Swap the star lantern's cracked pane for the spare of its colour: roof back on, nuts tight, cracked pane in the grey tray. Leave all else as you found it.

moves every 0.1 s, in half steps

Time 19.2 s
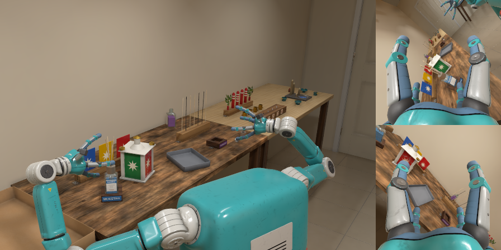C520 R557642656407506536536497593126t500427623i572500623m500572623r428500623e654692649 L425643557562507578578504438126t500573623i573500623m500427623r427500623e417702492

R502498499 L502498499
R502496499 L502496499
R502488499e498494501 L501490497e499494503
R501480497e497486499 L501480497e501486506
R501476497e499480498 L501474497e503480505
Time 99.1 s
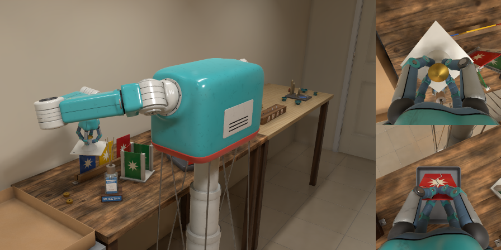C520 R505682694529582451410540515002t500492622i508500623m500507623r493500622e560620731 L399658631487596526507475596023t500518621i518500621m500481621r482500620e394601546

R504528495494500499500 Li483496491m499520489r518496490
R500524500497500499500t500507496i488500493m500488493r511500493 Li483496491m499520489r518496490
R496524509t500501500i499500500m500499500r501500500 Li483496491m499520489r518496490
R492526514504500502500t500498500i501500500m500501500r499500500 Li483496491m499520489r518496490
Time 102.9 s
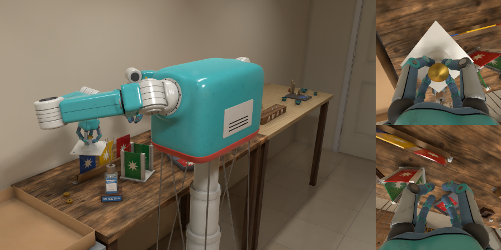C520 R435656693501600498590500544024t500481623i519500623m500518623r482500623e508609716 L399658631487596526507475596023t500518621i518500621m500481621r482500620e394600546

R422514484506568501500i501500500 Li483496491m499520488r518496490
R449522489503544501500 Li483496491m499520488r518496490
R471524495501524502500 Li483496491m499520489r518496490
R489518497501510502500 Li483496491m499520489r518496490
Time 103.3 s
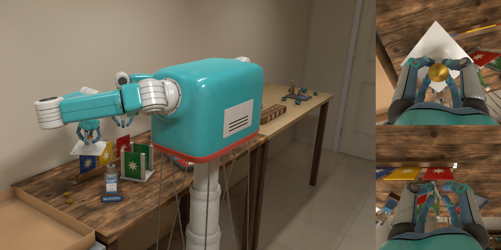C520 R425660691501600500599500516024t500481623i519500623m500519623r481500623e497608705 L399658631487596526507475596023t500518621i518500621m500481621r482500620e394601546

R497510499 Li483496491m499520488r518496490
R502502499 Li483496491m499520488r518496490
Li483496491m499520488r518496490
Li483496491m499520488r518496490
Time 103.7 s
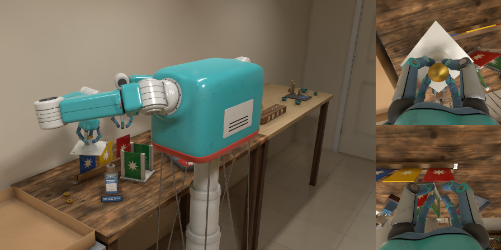C520 R425661691500600500599500515024t500481623i519500623m500519623r481500623e497609704 L399658631487596526507475596023t500518621i518500621m500481621r482500620e394601546

Li483496491m499520488r518496490
R502502499i499500500 Li483496491m499520488r518496490
R502512499 Li483496491m499520489r518496490
R503528498500498500500 Li483496491m499520489r518496490
R503544498 Li483496491m499520488r518496490
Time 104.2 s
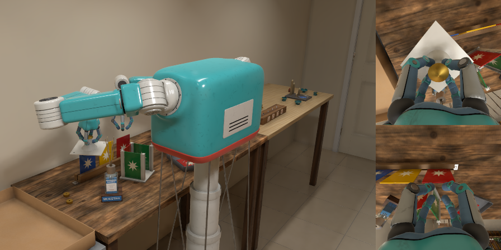C520 R425665691500600500599500516024t500481623i519500623m500519623r481500623e497610704 L399658631487596526507475596023t500518621i518500621m500481621r482500620e394601546

R503550498499498503500 Li483495491m499520488r518496490
R503550498 Li483495491m499520488r518496490
R504542500 Li483495491m499520488r518496490
R503530498 Li483495491m499520488r518496490
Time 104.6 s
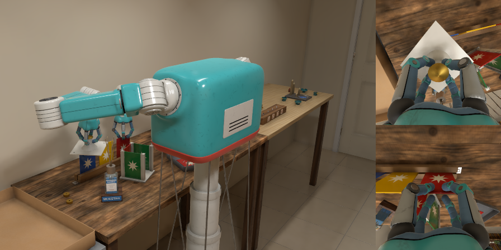C520 R425676691499600500599501517024t500481623i518500623m500519623r481500623e498615702 L399658631487596526507475596023t500518621i518500621m500481621r482500620e394601546

R501518497t500505500i495500500m500495500r505500500 Li483495491m499520488r518496490
Li483495491m499520488r518496490
R503500501i495500500m500495500r505500500 Li483495491m499520488r518496490
Rt500505500i494500500m500495500r505500500 Li483495491m499520489r518496490
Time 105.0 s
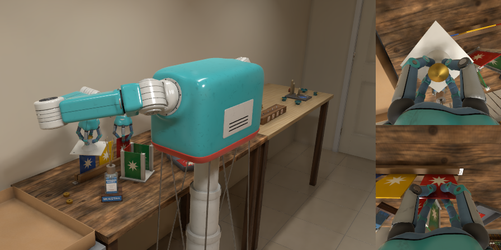C520 R425679691499600500599501517017t500485623i515500623m500515623r485500623e498616701 L399658631487596526507475596023t500518621i518500621m500481621r482500620e394601546

R502498499t500505500i494500500m500495500r505500500 Li483495491m499520489r518495490
Ri494500500m500495500r505500500 Li483495491m499520488r518495490
Rt500505500i494500500m500494500r506500500 Li483495491m499521488r518495490
Rt500505500i497500499m500494499r504500499 Li483495491m499521488r518495490
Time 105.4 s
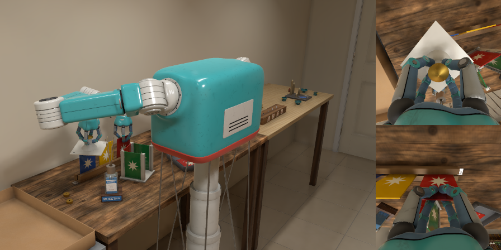C520 R425679691499600500599501517007t500490623i510500624m500511624r489500624e498616701 L399658631487596526507475596023t500518621i518500621m500481621r482500620e394601546

Rt500503498i494500496m500494497r506500497 Li483495491m499520488r518495490
R502494499t500508494i485500490m500486491r514500491 Li483495491m499520488r518495490
R502490499t500513490i477500485m500479485r521500485 Li483495491m499520488r518495490
R502478499t500515490i477500484m500478484r522500484 Li483495491m499521489r518495490
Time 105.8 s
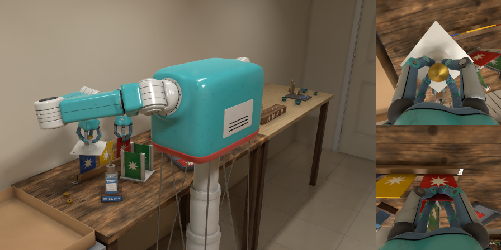C520 R425679691499600500599501517003t500492622i508500623m500508623r492500623e498616701 L399658631487596526507475596023t500518621i518500621m500481621r482500620e394601546

R502464499t500513492m500479486r521500486 Li483495491m499521489r518495490
R502446499i478500485 Li483495491m499521488r518495490
R502430499r520500487e499478514 Li483495491m499521488r518495490
R502412499t500513492 Li483495491m499521488r518495490
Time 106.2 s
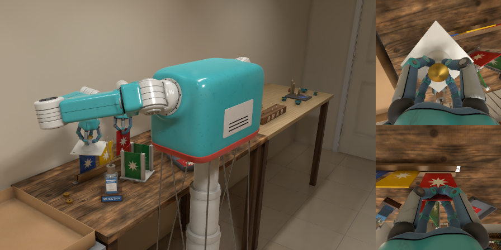C520 R425670691499600500599501517002t500492622i507500623m500508623r492500622e498612704 L399658631487596526507475596023t500518621i518500621m500481621r482500620e394601546

R505398497500498500500 Li483495491m499521488r518495490
R512390488500494500500 Li483495491m499521488r518495490
R523394476502490499500 Li483495491m499521488r518495490
R539410457502486499500 Li483495491m499521488r518495490
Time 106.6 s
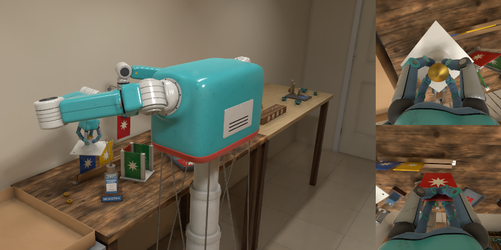C520 R428646689499600500598501521002t500492622i507500623m500508623r492500622e498603708 L399658631487596526507475596023t500518621i518500621m500481621r482500620e394601546

R556432435500482500500e515464528 Li483495491m499521488r518495490
R568458420500478500500e518446533 Li483495491m499521488r518495490
R578480412499478498500e511460521 Li483495491m499521488r518495490
R578492412499480498500 Li483495491m499521488r518495490
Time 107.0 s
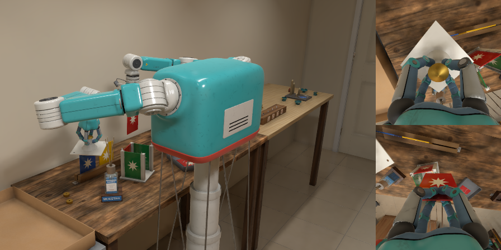C520 R442636673499600501593501536002t500492622i507500623m500508623r492500622e501594714 L400658631487596526507475596023t500518621i518500621m500481621r482500620e394601546

R572498415499482498500e501496502 Li483495491m499521488r518495490
R564504425499484498500e496488498 Li483495491m499521488r518495490
R552510440500486500500e494494494 Li483495491m499521488r518495490
R537516456500490500500e492504491 Li483495491m499521488r518495490
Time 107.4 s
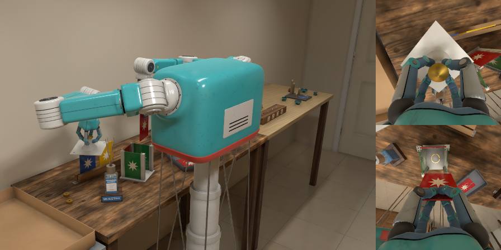C520 R455638657499600501588501547002t500492622i507500623m500508623r492500622e501592714 L399658631487596526507475596023t500518621i518500621m500481621r482500620e394600546

R523520472e497516495 Li483495491m499521488r518495490
R512518485e498514497 Li483495491m499521488r518495490
R506512494e503512501 Li483495491m499521488r518495490
R503504498e503508501 Li483495491m499521488r518495490
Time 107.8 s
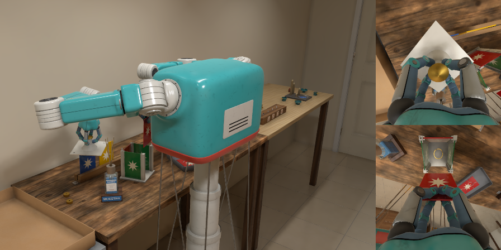C520 R458642653500600501587500549002t500492622i507500623m500508623r492500622e500595713 L399658631487596526507475596023t500518621i518500621m500481621r482500620e394601546

Re500502500 Li483495491m499521488r518495490
Li483495491m499521488r518495490
Li483495491m499521488r518495490
Li483495491m499521488r518495490
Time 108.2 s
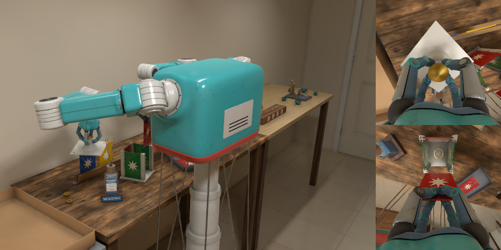C520 R458642653500600500587500549002t500492622i507500623m500508623r492500622e500595713 L399658631487596526507475596023t500518621i518500621m500481621r482500620e394601546

R502500499 Li483495491m499521488r518495490
R502502499 Li483495491m499521488r518495490
R502504499500498500500 Li483495491m499521488r518495490
R502506499 Li483495491m499521488r518495490
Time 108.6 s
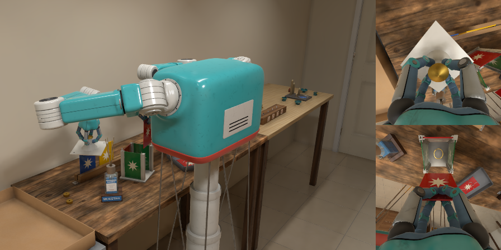C520 R458643653500600500587500549002t500492622i507500623m500508623r492500622e500596713 L399658631487596526507475596023t500518621i518500621m500481621r482500620e394601546

R500508500499500498500i478499485m501479485r519499487 Li483495491m499521488r518495490
R499508498501500497500 Li483495491m499521488r518495490
R501508497 Li483495491m499521488r518495490
R502508499 Li483495491m499521488r518495490
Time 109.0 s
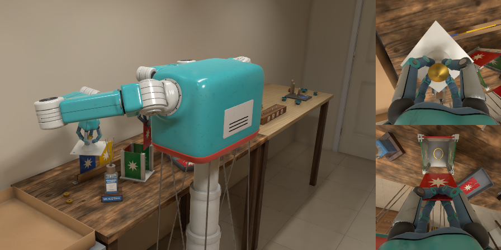C520 R458646653501600501587499550002t500492622i507500623m500508622r492500622e500597712 L399658631487596526507475596023t500518621i518500621m500481621r482500620e394601546

R502508499i478499485m501479485r519499487 Li483495491m499521488r518495490
R502506499i478499485m501479485r519499487 Li483495491m499521488r518495490
R502506499i478499485m501479485r519499487 Li483495491m499521488r518495490
R502506499i478499485m501479485r519499487 Li483495491m499521488r518495490
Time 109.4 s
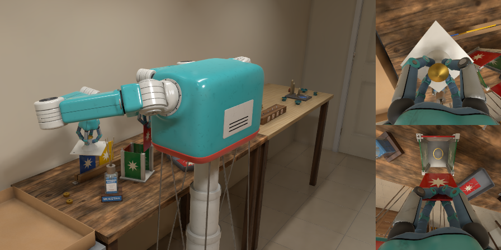C520 R458648653501600501587499550002t500492622i507500623m500508622r492500622e500598712 L399658631487596526507475596023t500518621i518500621m500481621r482500620e394601546

R502506499i478499485m501479485r519499487 Li483495491m499521488r518495490
R502506499i478499485m501479485r519499487 Li483495491m499521488r518495490
R503504498i478499485m501479485r519499487 Li483495491m499521488r518495490
Ri478499485m501479485r519499487 Li483495491m499521488r518495490
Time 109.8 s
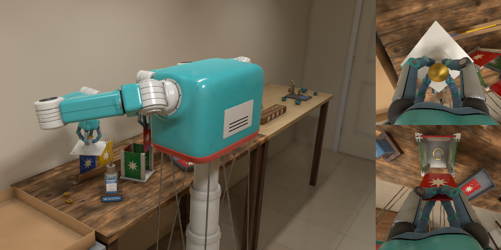C520 R458650653501600501587499549002t500492622i507500623m500508622r492500622e500599712 L399658631487596526507475596023t500518621i518500621m500481621r482500620e394601546

Ri478499485m501479485r519499487 Li483495491m499521488r518495490
Ri478499485m501479485r519499487 Li483495491m499521488r518495490
Ri478499485m501479485r519499487 Li483495491m499521487r518495490
R501500497i478499485m502479485r519499487 Li483495491m499521487r518495490
R501506497i478499485m502479485r519499487 Li483495491m499521488r518495490
R502518499i478499485m502479485r519499487 Li483495491m499521488r518495490
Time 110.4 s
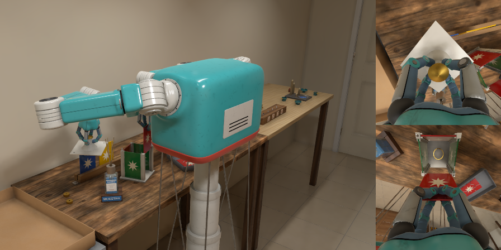C520 R458651653501600501587499550002t500492622i507500623m500508622r492500622e500600712 L399658631487596526507475596023t500518621i518500621m500481621r482500620e394601546

R502534499i478499485m502479485r519499487 Li483495491m499521488r518495490
R502548499i478499485m502479485r519499487 Li483495491m499521488r518495490
R502560499i478499485m502479485r519499487 Li483495491m499521488r518495490
R502564499i478499485m502479485r519499487 Li483495491m499521488r518495490
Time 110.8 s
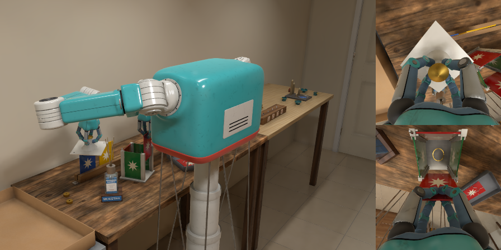C520 R458662653501600501587499550002t500492622i507500623m500508622r492500622e501606711 L399658631487596526507475596023t500518621i518500621m500481621r482500620e394601546

R501566497i478499485m502479485r519499487 Li483495491m499521488r518495490
R501562497i478499485m502479486r519499488 Li483495491m499521488r518495490
R502554499i478499485m502479486r519499488 Li483495491m499521488r518495490
R502538499i478499485m502479486r519498488 Lt500492496i483495491m499521488r518495490
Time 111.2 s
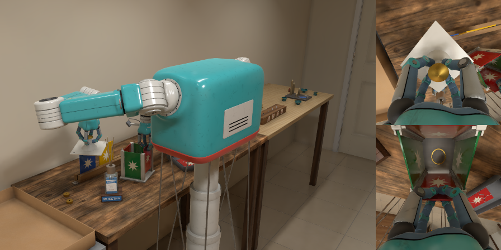C520 R458676653501600501587499550002t500492622i507500623m500508622r492500622e503613709 L399658631487596526507475596023t500518621i518500621m500481621r482500620e394601546

R502524499i478498485m502479485r519498487 Li483495491m499521488r518495490
R502514499t500507496i488499493m501489493r510499494 Li483495491m499521488r518495490
R502506499t500499500i499500500m500499500r501500500 Li483495491m499521488r518495490
Rt500498500i501500500m500501500r499500500 Li483495491m499521488r518495490
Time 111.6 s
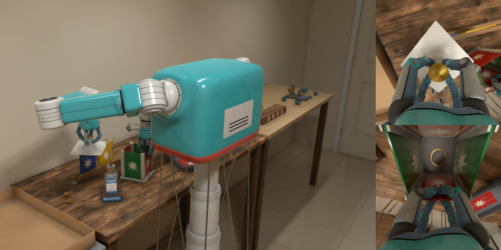C520 R458680653501600501587499550003t500492622i508500623m500509623r491500623e503615709 L399658631487596526507475596023t500518621i518500621m500481621r482500620e394601546

Rt500497500i503500500m500502500r498500500 Li483495491m499521488r518495490
Rt500497499i503500499m500503499r497500499 Li483495491m499521488r518495490
Rt500492500i509500500m500509500r492500500 Li483495491m499521488r518495490
Rt500491501i510500500m500510500r490500500 Li483495491m499521488r518495490
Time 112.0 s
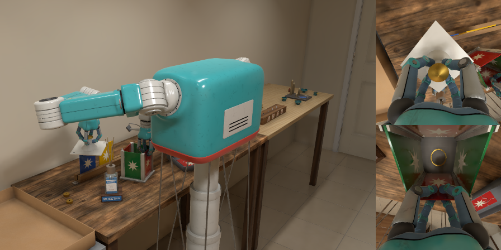C520 R458680653501600501587499550011t500487622i512500623m500512622r488500622e503615709 L399658631487596526507475596023t500518621i518500621m500481621r482500620e394601546

Rt500494501i508500500m500508500r493500500 Li483495491m499521488r518495490
Ri504500500m500503500r496500500 Li483495491m499521488r518495490
R502496499i501500500 Li483495491m499521488r518495490
R502494499 Li483495491m499521488r518495490
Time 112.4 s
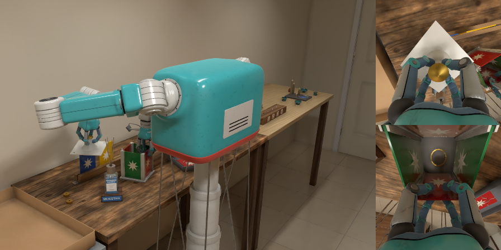C520 R458680653501600501587499550024t500481623i519500623m500519623r481500622e503615709 L399658631487596526507475596023t500518621i518500621m500481621r482500620e394601546

R502484499 Li483495491m499521488r518495490
R502472499 Li483495491m499521488r518495490
R503454501 Li483495491m499521488r518495490
R503432505 Li483495491m499521488r518495490
